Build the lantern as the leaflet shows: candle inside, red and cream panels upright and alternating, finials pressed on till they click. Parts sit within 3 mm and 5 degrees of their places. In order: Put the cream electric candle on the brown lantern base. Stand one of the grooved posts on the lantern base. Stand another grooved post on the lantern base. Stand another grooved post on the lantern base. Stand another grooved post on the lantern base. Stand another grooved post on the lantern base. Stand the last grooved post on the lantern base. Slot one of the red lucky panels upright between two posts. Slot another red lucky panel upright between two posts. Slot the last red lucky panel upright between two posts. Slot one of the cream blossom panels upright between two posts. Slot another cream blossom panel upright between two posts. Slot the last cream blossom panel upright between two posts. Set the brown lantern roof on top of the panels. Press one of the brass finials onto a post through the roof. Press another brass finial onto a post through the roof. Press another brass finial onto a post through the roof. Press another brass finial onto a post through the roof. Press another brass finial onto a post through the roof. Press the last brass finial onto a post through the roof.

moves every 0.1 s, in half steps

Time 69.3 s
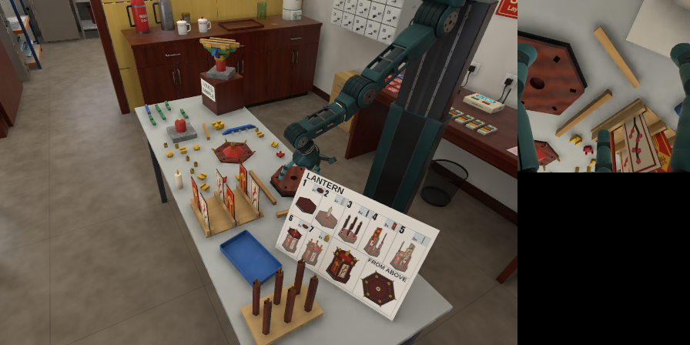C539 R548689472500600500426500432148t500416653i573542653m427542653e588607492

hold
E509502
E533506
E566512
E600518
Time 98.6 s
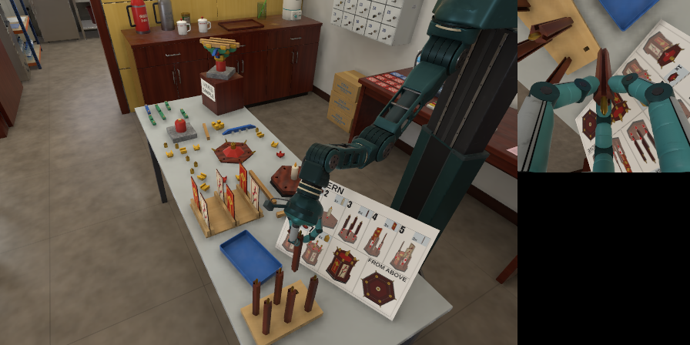C539 R533670391500600500553500585013t500486651i513507652m486508651e592628445

R482492609
R489500586
R494500554
R497500524
hold
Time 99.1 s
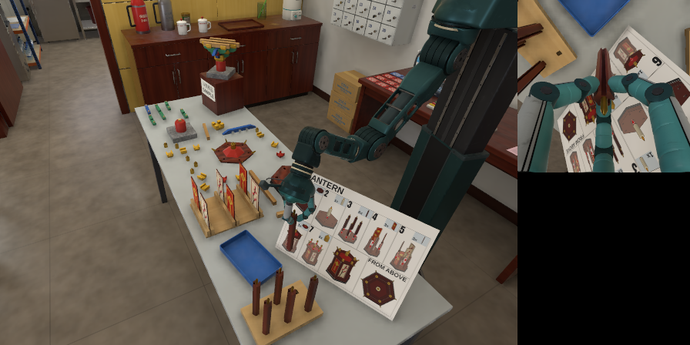C539 R531669407500600500553500585013t500486651i513507652m486508651e592635455

hold
hold
hold
R500492500e500492500
R500476500e500478500
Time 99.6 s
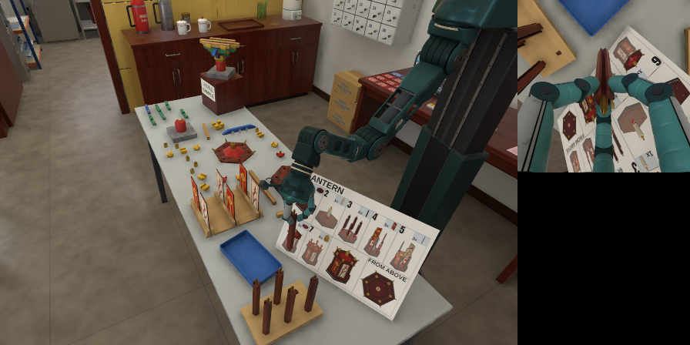C539 R531668407500600500553500585013t500486651i513507652m486508651e592634455

R500460500e500464500
R500448500e498456498
R500448500e498456498
R500454500e500458500
R500460500e502460500
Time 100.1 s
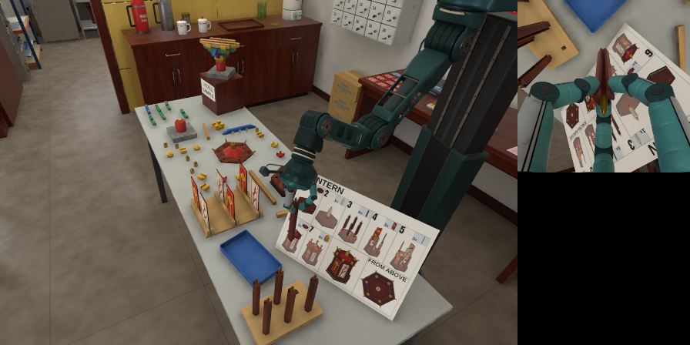C539 R531656407500600500553500585013t500486651i513507652m486508651e592624455

R500460500e502460500
R500460500e500460500
R500462500e502460500
R500464500e502460502
R500472500e504464502
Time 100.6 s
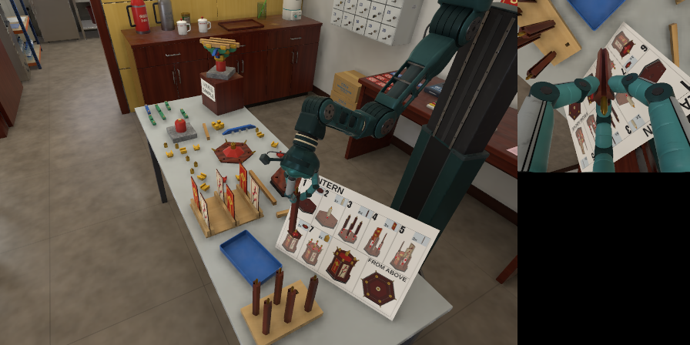C539 R531646407500600500553500585013t500486651i513507652m486508651e592614455

Re504480502
hold
hold
R500498500
hold
R500498504
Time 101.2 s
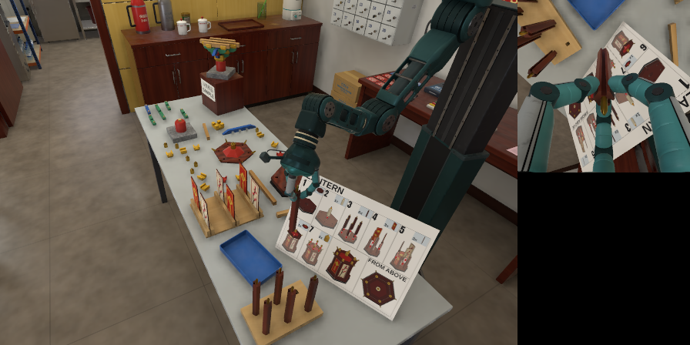C539 R531645407500600500553500585013t500486651i513507652m486508651e592611455

R497500518500500502500
R490504542
R483508577500498504500
R478508607500498506500
R477512629500498508500
